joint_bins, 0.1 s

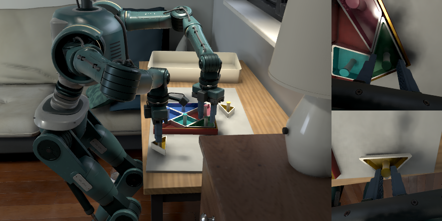R joints 101 62 -120 141 -103 74 -111, 285 -220 64, 0 -1 -100, 18 -98 1, 16. L joints 96 0 -111 78 101 -71 125, 455 -56 61, 0 0 -100, 78 -63 0, 41. Torso joints 325. Base. Camera 340 -1382 695, -2 91 -42, 100 3 1

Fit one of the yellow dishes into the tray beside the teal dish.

136 121 134 128 141 132 148 2 131 133 130 129 130 125 123 95 128 128 128 128
